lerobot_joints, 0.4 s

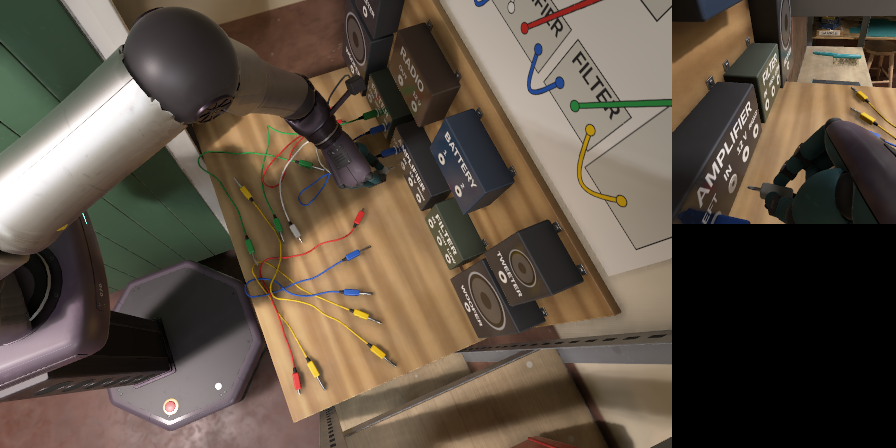R joints -9 69 18 84 88 -64 17, 651 53 117, 63 -7 -78, -11 -99 0, 0, tips 17 37 124, 16 57 125, 6 45 62, -10 43 56, -22 42 51. Torso joints 839. Base. Camera 404 -233 892, 15 27 -95, 92 -38 4
{"j1.pos": -8.7, "j2.pos": 68.5, "j3.pos": 18.2, "j4.pos": 83.8, "j5.pos": 87.8, "j6.pos": -63.6, "j7.pos": 16.7, "grip.pos": 0, "thumb_x.pos": 16.9, "thumb_y.pos": 36.7, "thumb_z.pos": 124.1, "index_x.pos": 16.0, "index_y.pos": 56.8, "index_z.pos": 125.2, "middle_x.pos": 6.4, "middle_y.pos": 45.2, "middle_z.pos": 62.1, "ring_x.pos": -10.0, "ring_y.pos": 43.3, "ring_z.pos": 56.0, "little_x.pos": -21.8, "little_y.pos": 41.6, "little_z.pos": 51.1, "t1.pos": 839.0, "forward.pos": 0.0, "left.pos": 0.0, "turn_left.pos": 0.0}

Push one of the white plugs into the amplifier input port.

{"j1.pos": -8.7, "j2.pos": 68.5, "j3.pos": 18.2, "j4.pos": 83.8, "j5.pos": 87.8, "j6.pos": -63.6, "j7.pos": 16.7, "grip.pos": 0, "thumb_x.pos": 16.4, "thumb_y.pos": 45.0, "thumb_z.pos": 121.4, "index_x.pos": 17.2, "index_y.pos": 47.9, "index_z.pos": 122.3, "middle_x.pos": 6.4, "middle_y.pos": 45.3, "middle_z.pos": 62.1, "ring_x.pos": -10.1, "ring_y.pos": 43.5, "ring_z.pos": 55.8, "little_x.pos": -21.1, "little_y.pos": 40.8, "little_z.pos": 51.9, "t1.pos": 839.1, "forward.pos": 0.2, "left.pos": 0.0, "turn_left.pos": 0.0}
